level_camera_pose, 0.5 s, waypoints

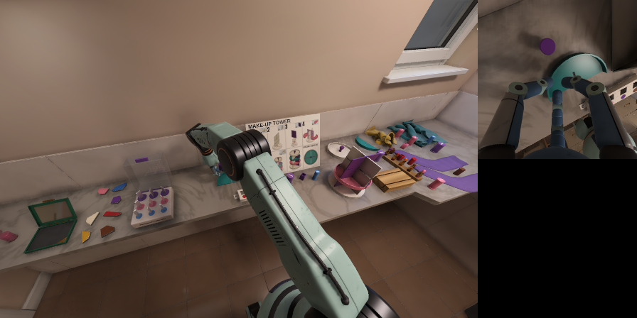R -101 628 560, 28 96 6, 79 -20 -58, 16, tips 0 -16 147, 14 8 146, -14 8 147. Base. Head -14 44. Camera 685, 0 70 72, 100 0 0
R475657390528596506579480442016t500500500i500500500m500500500 B500500500 E500500

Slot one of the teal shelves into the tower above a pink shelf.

R475667391528596506579480442020t500498500i501501500m499501500
